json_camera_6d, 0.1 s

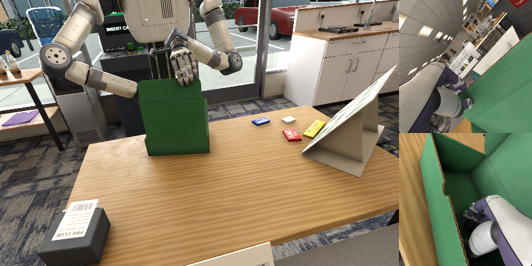R -138 19 959, 10 86 50, 74 27 -62, 28, tips 15 26 124, 21 69 125, 4 69 126, -12 69 121, -27 71 109. L -54 -174 727, 28 96 -3, 5 2 100, 0, tips 15 -38 124, 21 -51 126, 4 -53 125, -12 -56 122, -28 -52 109. Base. Camera 528, -7 -85 -53
{"right": {"position": [-0.138, 0.019, 0.959], "rotation": [0.667, -0.429, 0.609, 0.739, 0.274, -0.616], "gripper": 0.028, "thumb": [0.015, 0.026, 0.124], "index": [0.021, 0.069, 0.125], "middle": [0.004, 0.069, 0.126], "ring": [-0.012, 0.069, 0.121], "little": [-0.027, 0.071, 0.109]}, "left": {"position": [-0.054, -0.174, 0.727], "rotation": [-0.959, 0.282, 0.042, 0.050, 0.019, 0.999], "gripper": 0.000, "thumb": [0.015, -0.038, 0.124], "index": [0.021, -0.051, 0.126], "middle": [0.004, -0.053, 0.125], "ring": [-0.012, -0.056, 0.122], "little": [-0.028, -0.052, 0.109]}, "base": [0.000, 0.000, 0.000]}

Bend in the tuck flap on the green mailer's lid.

{"right": {"position": [-0.139, 0.028, 0.968], "rotation": [0.669, -0.429, 0.607, 0.736, 0.271, -0.620], "gripper": 0.040, "thumb": [0.021, 0.015, 0.126], "index": [0.021, 0.069, 0.126], "middle": [0.004, 0.069, 0.126], "ring": [-0.012, 0.070, 0.121], "little": [-0.027, 0.071, 0.109]}, "left": {"position": [-0.052, -0.171, 0.741], "rotation": [-0.961, 0.277, 0.006, 0.056, 0.173, 0.983], "gripper": 0.000, "thumb": [0.016, -0.055, 0.118], "index": [0.020, -0.042, 0.122], "middle": [0.004, -0.049, 0.123], "ring": [-0.012, -0.052, 0.120], "little": [-0.025, -0.052, 0.108]}, "base": [0.000, 0.000, 0.000]}
